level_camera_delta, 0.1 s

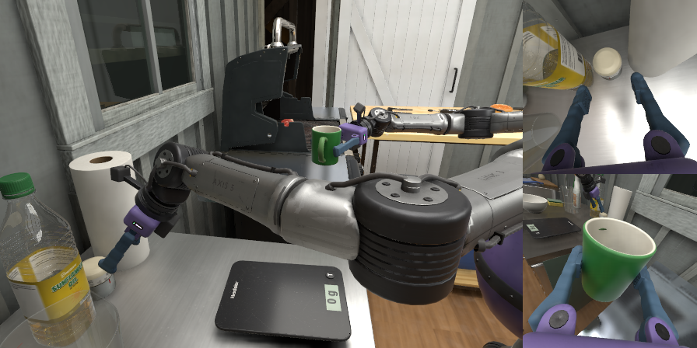R 177 276 840, -83 19 -52, -53 1 85, 77. L -255 336 460, -63 77 8, 13 1 99, 65. Camera 436, -1 39 92, 100 2 0

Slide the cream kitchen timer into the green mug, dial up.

R500499500500500500490 L493502502501500501500
